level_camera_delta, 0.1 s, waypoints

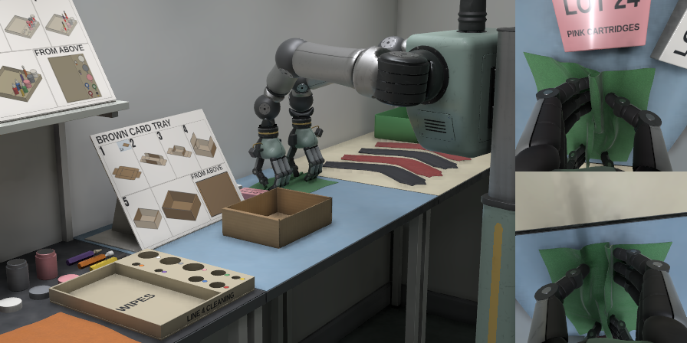R 134 628 2417, 4 100 -2, 79 -4 -61, 36, tips 0 -27 144, 23 26 147, 0 26 147, -23 26 147. L 31 630 2292, 4 100 -3, -79 5 61, 18, tips 0 15 142, 23 -20 145, 0 -20 145, -23 -21 145. Base. Camera 646, 0 25 97, 100 1 0

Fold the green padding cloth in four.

R502504498499500499479t500514497i500494498m500493498r500493498 L500502500501500501520t500514503i500493501m500493501r500494501 B501499500
